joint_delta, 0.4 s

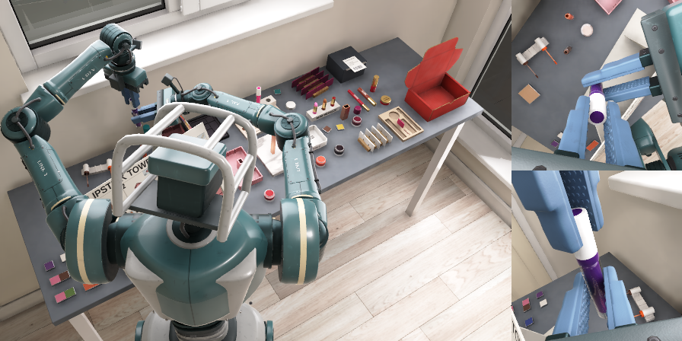R joints 89 2 -102 59 -9 39 -85, 520 213 335, -10 95 -29, 99 11 0, 15. L joints 105 37 -86 80 -80 105 -167, 519 214 398, -1 -1 -100, -51 -86 1, 16. Torso joints 479. Base. Camera -455 -97 1366, 60 -3 -80, -1 -100 2

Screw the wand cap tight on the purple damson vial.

R499501501501500500499485 L500500500500500500500515 B500500500
